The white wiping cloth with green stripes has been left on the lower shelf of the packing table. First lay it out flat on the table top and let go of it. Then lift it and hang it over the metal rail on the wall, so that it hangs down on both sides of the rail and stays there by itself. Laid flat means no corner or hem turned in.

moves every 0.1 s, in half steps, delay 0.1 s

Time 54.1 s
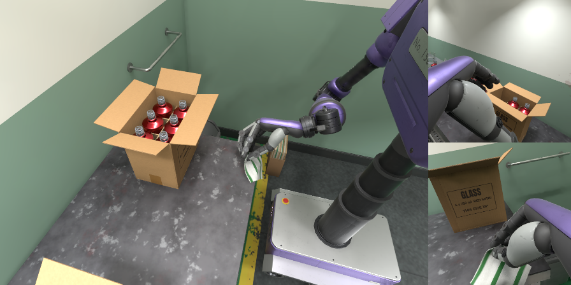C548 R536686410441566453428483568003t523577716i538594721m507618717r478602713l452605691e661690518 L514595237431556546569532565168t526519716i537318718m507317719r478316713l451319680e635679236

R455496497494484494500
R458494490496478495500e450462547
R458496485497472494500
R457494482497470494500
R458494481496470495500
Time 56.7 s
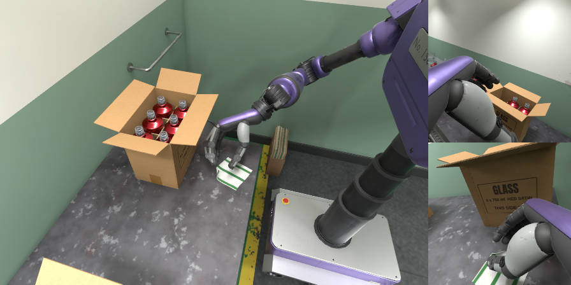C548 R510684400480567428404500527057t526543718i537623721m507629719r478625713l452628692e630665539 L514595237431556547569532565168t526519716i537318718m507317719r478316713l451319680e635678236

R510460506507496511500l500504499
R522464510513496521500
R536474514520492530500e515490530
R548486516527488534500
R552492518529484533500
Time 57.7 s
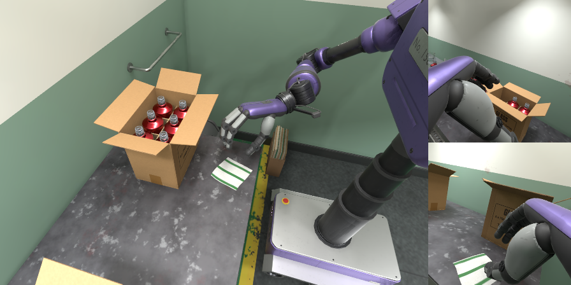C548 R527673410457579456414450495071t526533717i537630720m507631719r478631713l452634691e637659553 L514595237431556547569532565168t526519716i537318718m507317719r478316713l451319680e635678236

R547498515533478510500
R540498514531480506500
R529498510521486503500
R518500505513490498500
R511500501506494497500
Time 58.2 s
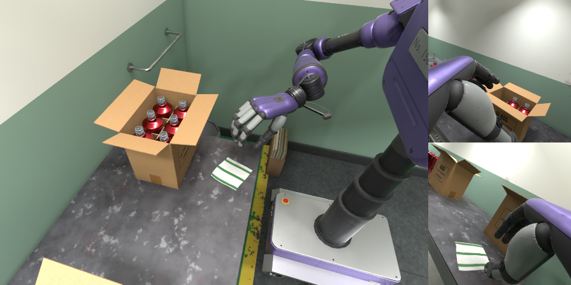C548 R537673415454584471422446469071t526533717i537630720m507630719r478631713l452634691e635648562 L514595237431556547569532565168t526519716i537318718m507317719r478316713l451319680e635679236

hold
hold
hold
R506504494500502500500t500494500i500507499m500507500r500507500l500507500
R511510485501504503500
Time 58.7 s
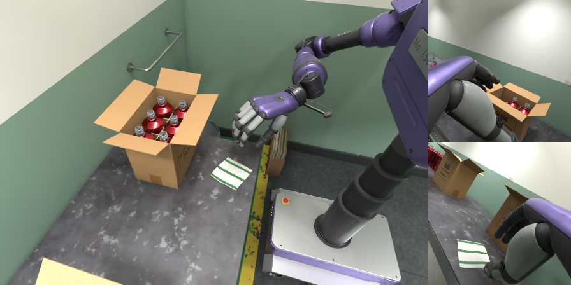C548 R537673415455585472422447467071t526533717i537630720m507631719r478632713l452635691e633645564 L514595237431556547569532565168t526519716i537318718m507317719r478316713l451319680e635678236

R520522470501508505500t500495500i500505500
R527530460503514506500m500501500
R532540452505518507500e497574420
R533546447507520508500e500574412
R530552452508518507500e507568419
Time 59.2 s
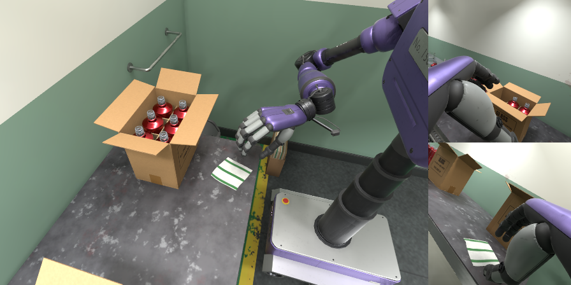C548 R543681407448583479421444476084t526527717i537637719m507637719r478638713l452641691e635659551 L514595237431556547569531565168t526519716i537318718m507317719r478316713l451319680e635678235

R523556465507514504500e511552437
R512560479503510502500e514532464
R501560489503506499500
R498554496501502498500
R498544499499502497500
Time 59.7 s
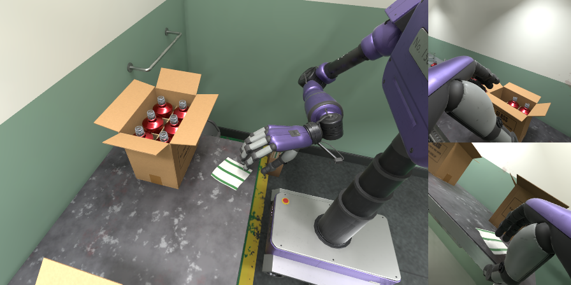C548 R545696401443581489420442483084t526527717i537637719m507637719r478638713l452641691e640674534 L514595237431556547569532565168t526519716i537318718m507317719r478316713l451319680e635678236

R502532501
R501520503500500500500e498494508
R502512501e492492509
R500506500
R501502498
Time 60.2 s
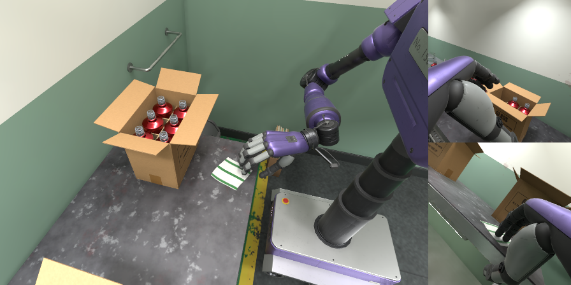C548 R545703401443582489420442484084t526527717i537637719m507637719r478638713l452641691e643676534 L514595237431556547569532565168t526519716i537318718m507317719r478316713l451319680e635678236

hold
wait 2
R504498498t500505500i500495500m500495500r500495500l500494500
R507498495
R508496493t500505500i500495500m500495500r500495500l500494500
R507496495t500504500i500495500m500495500r500495500l500494500
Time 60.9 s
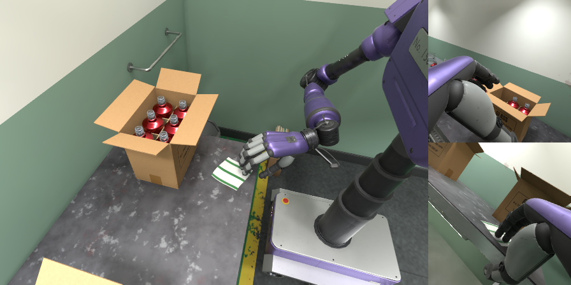C548 R545703401444582489420442484076t526531718i537633719m507634719r478634713l452636691e643676533 L514595237431556547569532565168t526519716i537318718m507317719r478316713l451319680e635678236

R505496496i500495500m500495500r500495500l500494500
R505496496t500503500i500495500m500495500r500495500l500494500
R506496497t500504500i500495500m500495500r500495500l500494500
R506496497t500504500i500495500m500495500r500495500l500494500
R505496496t500504500i500495500m500495500r500495500l500495500
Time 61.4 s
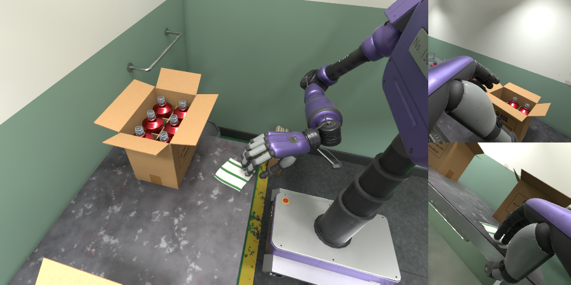C548 R546702400443582489420442484064t527536718i537625719m507627719r478626713l452627691e643677532 L514595237431556547569532565168t526519716i537318718m507317719r478316713l451319680e635678236

R505496496t500504500i500495500m500495500r500495500l500495500
R505496496t500504500i500495500m500495500r500495500l500495500
R505496496t500504500i500495500m500495500r500495500l500495500
R505496496t499505500i500494500m500495500r500495500l500495500
R505496496t499505500i500494500m500495500r500495500l500495500
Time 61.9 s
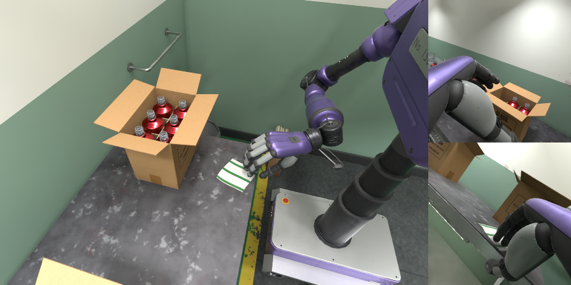C548 R547701399443582489420442484050t527542718i537618720m507620719r478618713l451618691e642677531 L514595237431556547569532565168t526519716i537318718m507317719r478316713l451319680e635678236

R505496496t500505500i500494500m500494500r500495500l501495500
R505496496t500505500i500493500m500494500r500495500l501495500
R505496496t500505500i500493500m500494500r500495500l500495500
R506498494t500505500i500493499m500494499r500495500l500496500
R506498494t500505500i500492499m500494499r500495500l500496500
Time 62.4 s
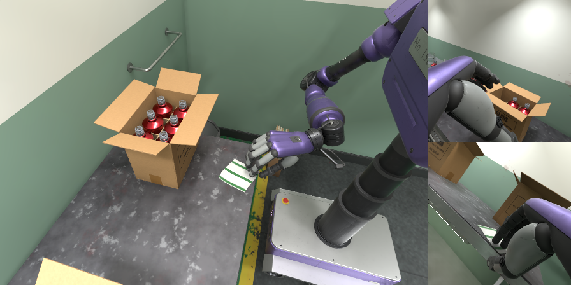C548 R547700398443582489420442484034t526550718i537610720m507612720r478609713l452610691e642678531 L514595237431556547569532565168t526519716i537318718m507317719r478316713l451319680e635678236

R506498494t500505500i500493499m500494499r500495500l500495500
R505498496t500505500i500493500m500495500r500495500l500495500
R505498496t500505500i500494499m500495500r500495500l500495500
R505498496t500505500i500496499m500495500r500495500l500495500e486492504
R506498494t500505500i500499499m500495500r500495500l500495500e486492504
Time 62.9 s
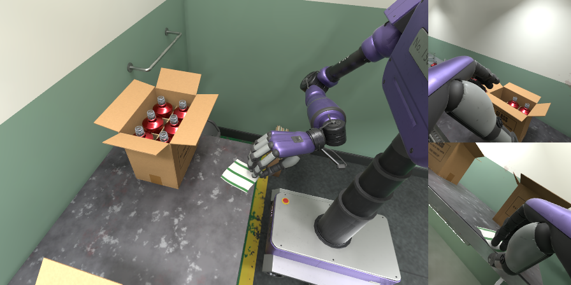C548 R548699397443582489420442484018t527558718i537602720m507604719r478601713l452602691e642678529 L514595237431556547569532565168t526519716i537318718m507317719r478316713l451319680e635678236

R505498496t500505500m500495500r500495500l500495500
R507498495t499505500m500494500r500495500l500495500
R507498495t499505500m500494499r500495500l500495500
R507498495t500505500m500493499r500495500
Rt500505500m500499499r500495500
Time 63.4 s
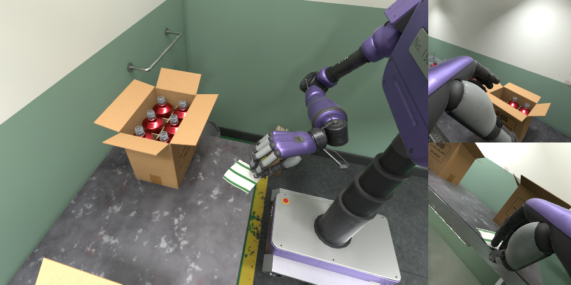C548 R549698396443582489420442484006t526566718i537600719m507598720r478593713l451593691e641678528 L514595237431556547569532565168t526519716i537318718m507317719r478316713l451319680e635678236

Rt500505500
Rt500505500
Rt500505500
R503494499t500504499i499498500m500499500r500506500l500505500
R504490498t501513495i499493498m500495499r500505500
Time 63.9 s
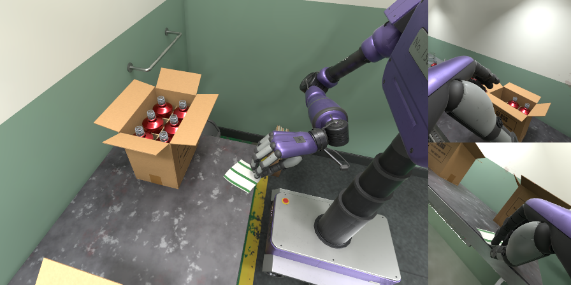C548 R550698396443582489420442484000t526574718i537600719m507597719r478588713l452592691e641679528 L514595237431556547569532565168t526519716i537318718m507317719r478316713l451319680e635678236

R504488498t502522491i499487496m501493497l500503500
R503484499t503524490i499486495m501493497
R498468503e481488505
R492452509499502502500e474484506
R486440517499504502500e469480505
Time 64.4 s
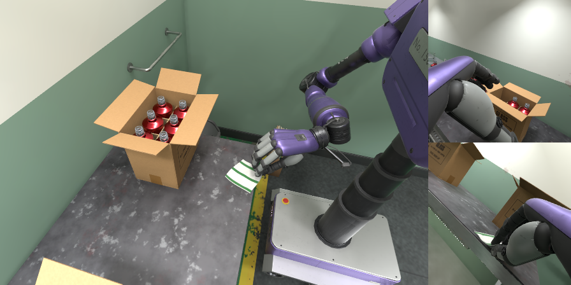C548 R550694396443582489420442484000t527578716i537599719m507594719r478593713l452596691e640678528 L514595237431556547569532565168t526519716i537318718m507317719r478316713l451319680e635678236

R480434523500506500500e467478506
R474428529502506501500e465474505
R471426530501508503500e465474505
R471426530500508504500e463474504
R474426529500508504500e463474504
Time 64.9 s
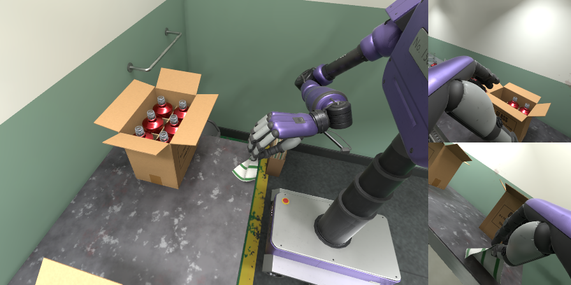C548 R544678402443581491420442487000t527578716i537599719m507594719r478593713l452596691e632673528 L514595237431556547569532565168t526519716i537318718m507317719r478316713l451319680e635678236

R473428531502508504500e465474505
R475432527502508504500e466474503
R482450520501506503500e475480504
R491468511501504503500e485488505
R497484505e494492506
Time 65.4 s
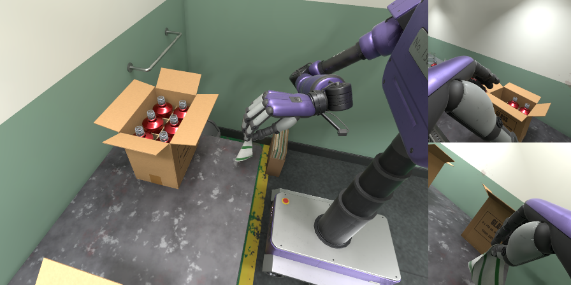C548 R536658411441581494420441493000t527578716i537599719m507594719r478593713l452596691e624668528 L514595237431556546569532565168t526519716i537318718m507317719r478316713l451319680e635678236

hold
hold
hold
hold
hold
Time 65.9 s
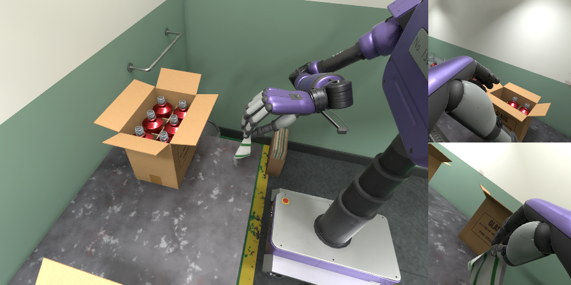C548 R535656412440580495420440493000t527578716i537599719m507594719r478593713l452596691e623667527 L514595237431556547569532565168t526519716i537318718m507317719r478316713l451319680e635678236

hold
hold
hold
hold
hold
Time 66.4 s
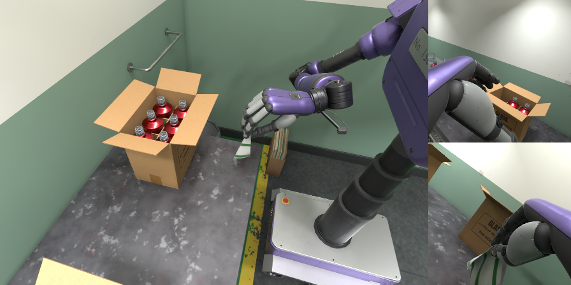C548 R535656412440580495420440493000t527578716i537599719m507594718r478593713l452596691e623667527 L514595237431556547569532565168t526519716i537318718m507317719r478316713l451319680e635678236

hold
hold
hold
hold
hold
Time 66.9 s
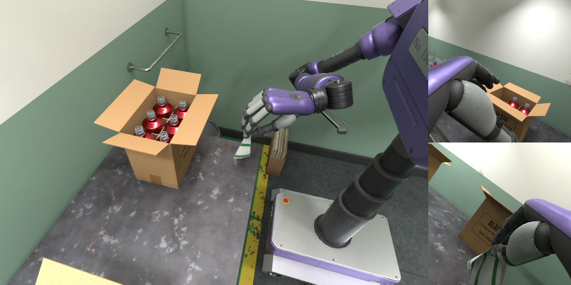C548 R535656412440580495420440493000t527578716i537599719m507594718r478593713l452596691e623667528 L514595237431556547569532565168t526519716i537318718m507317719r478316713l451319680e635678236

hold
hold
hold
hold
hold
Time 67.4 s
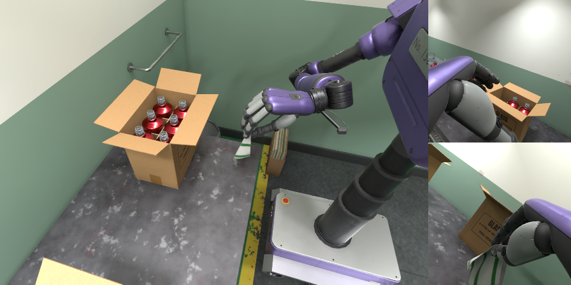C548 R535656412440580495420440493000t527578716i537599719m507594718r478593713l452596691e623667528 L514595237431556547569532565168t526519716i537318718m507317719r478316713l451319680e635678236

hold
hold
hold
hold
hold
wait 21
